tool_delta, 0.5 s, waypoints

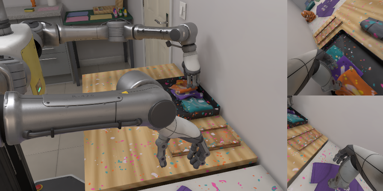R 67 446 461, -8 100 -1, 97 8 22, 59, tips 12 13 134, 25 88 135, 7 88 135, -11 89 131. L 189 535 1072, 2 92 39, -20 -38 90, 45, tips 14 -20 134, 25 -81 135, 6 -81 135, -11 -82 131. Base. Camera 1427, -2 49 87, 100 4 0

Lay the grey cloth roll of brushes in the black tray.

R500500500500500500501t500500500i500499500m500500500r500499500 L507500476510500499503t500501500i500499500m500499500r500499500 B500500500
